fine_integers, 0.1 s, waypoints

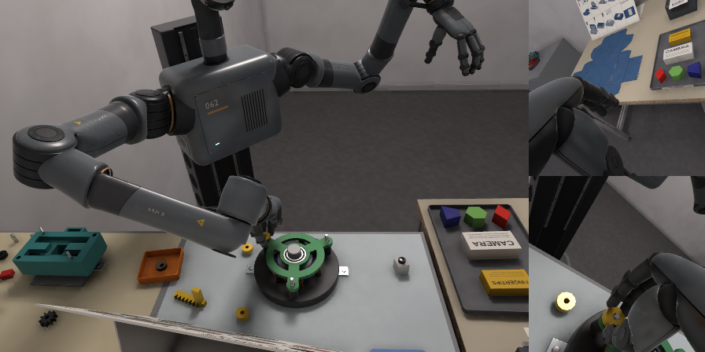R 400 -116 75, 1 1 -100, -68 73 0, 18, tips 14 29 123, 25 63 124, 6 63 124, -14 42 56. L 369 502 282, 0 0 -100, -100 0 0, 96, tips 17 13 122, 29 -106 123, 6 -107 125, -18 -107 121. Base. Camera 935 -371 663, -72 37 -58, 53 84 -12
40027,-11620,7469,-11400,29124,6,1788,1377,2895,12296,2500,6326,12407,560,6340,12404,-1353,4245,5628,36947,50242,28152,-22203,22216,-6,9600,1686,1263,12196,2906,-10597,12349,560,-10690,12459,-1799,-10702,12099,0,0,0

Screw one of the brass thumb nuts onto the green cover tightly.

40165,-11371,7462,-11507,29076,107,441,1475,3174,12251,2503,6256,12348,560,6266,12388,-1326,4133,5787,37063,50345,28090,-22211,22222,-5,9600,1686,1263,12196,2906,-10597,12349,560,-10690,12459,-1799,-10702,12099,5,3,3
